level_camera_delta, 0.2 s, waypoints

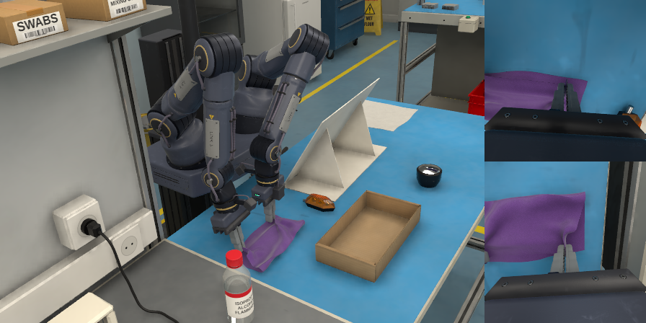R -78 854 1118, 17 98 -11, -55 0 -83, 3. L 12 856 1254, 0 100 0, 55 0 83, 4. Base. Camera 880, -4 47 88, 100 8 0

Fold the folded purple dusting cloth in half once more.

R496506500500500501497 L494506502500501500502 B500500500
